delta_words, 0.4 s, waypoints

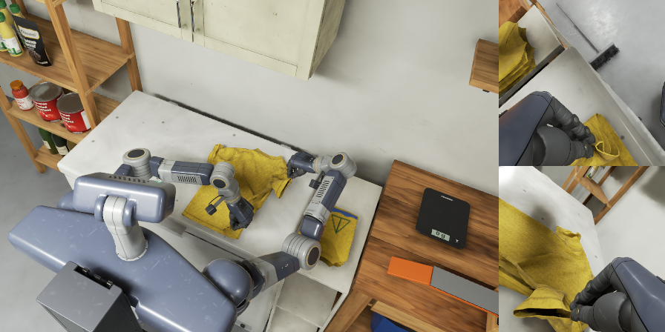R 214 1110 870, -19 97 16, -75 -24 61, 0, tips 15 44 125, 21 52 126, 6 47 125, -13 47 121, -28 49 110. L 12 1184 697, -23 97 12, -86 -26 44, 0, tips 14 -41 126, 23 -52 126, 5 -52 127, -13 -47 122, -28 -48 109. Base. Camera 1211, 4 77 63, 100 -5 0

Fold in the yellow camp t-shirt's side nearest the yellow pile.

R right 3 down 1 near 2t504534483i499479490m499491495r500500500l500501500 L right 5 up 12 near 3 tipnear 1 tipright 1t505463483i495522490m500511494r500500500l500500500 B500500500
